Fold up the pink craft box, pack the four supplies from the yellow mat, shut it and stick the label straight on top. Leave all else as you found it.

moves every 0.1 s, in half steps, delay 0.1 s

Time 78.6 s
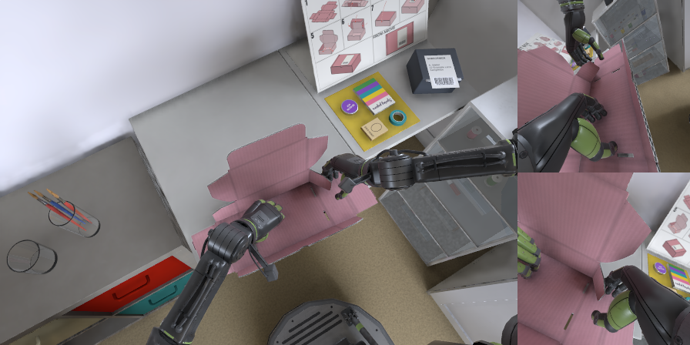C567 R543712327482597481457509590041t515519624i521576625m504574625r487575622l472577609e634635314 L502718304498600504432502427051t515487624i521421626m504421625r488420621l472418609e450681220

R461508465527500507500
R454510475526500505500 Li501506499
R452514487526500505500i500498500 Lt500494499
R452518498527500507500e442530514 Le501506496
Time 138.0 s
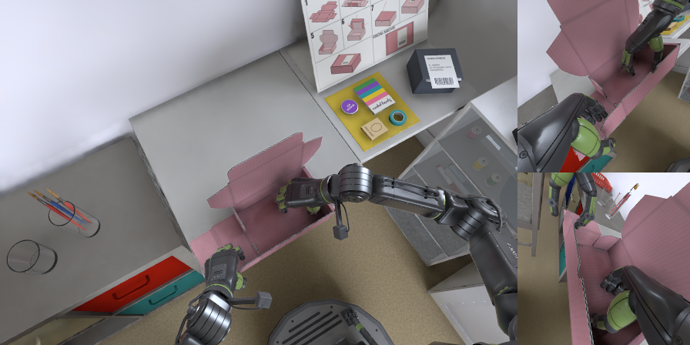C567 R521719317500600501401500515050t515514625i521580625m504580625r487580621l473582609e618689303 L487714280524597506521501402040t515481624i521426625m504425625r488425621l473423609e438674188

L487500548497482506500
Rt499498500 L487498548496476504500
Rm500502501 L492498551496472501500
L507500551497472500500
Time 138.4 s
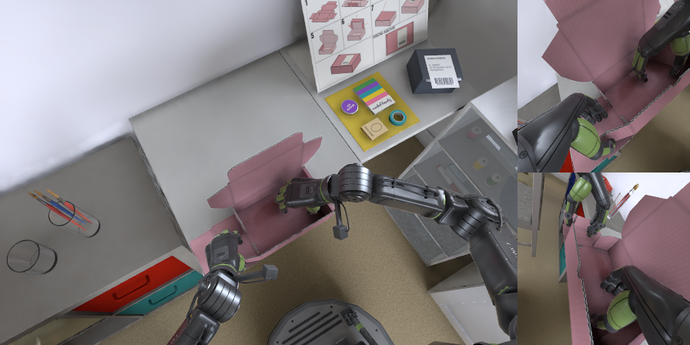C567 R521719317500600501401500515050t515514625i521579625m504579625r487580621l473582609e618689303 L485714290520598507533499406041t514482624i521426625m504425625r488425621l473423609e441678200

Rt500498499 L518500548497474500500t501498500
L529500539496480499500t501497500
Ri500503500 L539502529496488499500e526508550
Rt500501500 L547504518e523506542
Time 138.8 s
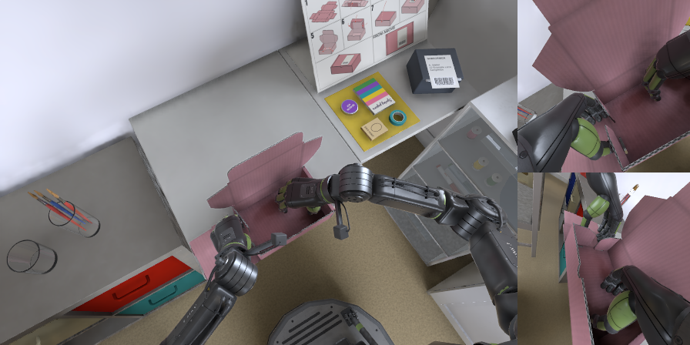C567 R521719317499600500401499515051t514513624i521579626m504579625r487580621l473582609e618689303 L488715299520598507550496414042t514483624i521426625m504425625r488425621l473423609e447681213

L548504508499500499500t502497500
L545504499497500497500i500499500
Rt501502500 L538504492496500499500
L523502494
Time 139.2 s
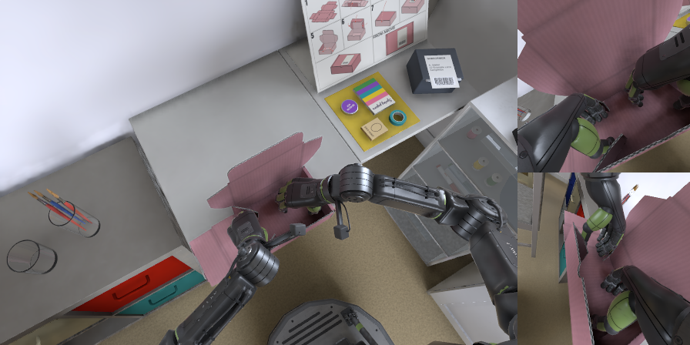C567 R522719317499600500401499515052t514513624i521580625m504580625r487580621l473582609e618690303 L498715301521598505552493415038t515479624i521426625m504425625r488425621l473423609e452683220

Rt501503501i501502501 L507500498t501501500
Lt501503500
hold
Lt501504501
